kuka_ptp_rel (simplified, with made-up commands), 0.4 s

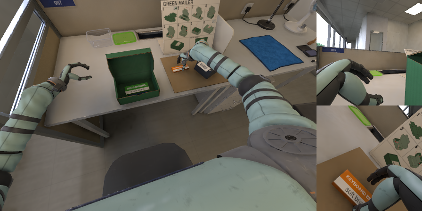R joints 52 55 -41 71 71 -59 36, 648 -351 37, -1 0 -100, 100 7 -1, 58, tips 13 5 105, 18 76 106, 4 77 105. L joints 31 47 -19 94 97 -26 19, 605 186 146, 25 -83 -50, -93 -6 -37, 36, tips 12 -15 104, 17 -64 105, 3 -63 105. Torso joints 201. Base. Head -16 53. Camera 153 -21 551, 42 -17 -89, -28 -96 5

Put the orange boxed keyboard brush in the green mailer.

R: PTP_REL {A1 -0.60, A2 -1.22, A3 -0.25, A4 -1.77, A5 -1.08, A6 1.88, A7 -1.25}
R: GRIP(62.3)
R: SET_thumb({thumb_x 0.0, thumb_y -1.9, thumb_z 0.2})
